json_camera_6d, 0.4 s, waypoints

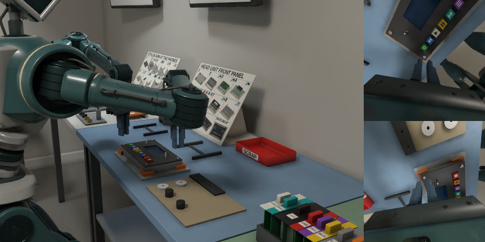R -12 73 1259, 0 96 28, -93 11 -36, 13. L -207 38 1389, 0 96 28, -61 22 -76, 13. Base. Camera 507, 0 -96 -27
{"right": {"position": [-0.012, 0.073, 1.259], "rotation": [0.374, 0.256, -0.892, -0.928, 0.108, -0.358], "gripper": 0.013}, "left": {"position": [-0.207, 0.038, 1.389], "rotation": [0.791, 0.165, -0.589, -0.611, 0.220, -0.760], "gripper": 0.013}, "base": [0.000, 0.000, 0.000]}

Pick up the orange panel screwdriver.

{"right": {"position": [-0.013, 0.069, 1.257], "rotation": [0.374, 0.254, -0.892, -0.927, 0.106, -0.359], "gripper": 0.013}, "left": {"position": [-0.207, 0.032, 1.388], "rotation": [0.791, 0.167, -0.588, -0.612, 0.218, -0.761], "gripper": 0.013}, "base": [0.000, 0.000, 0.000]}
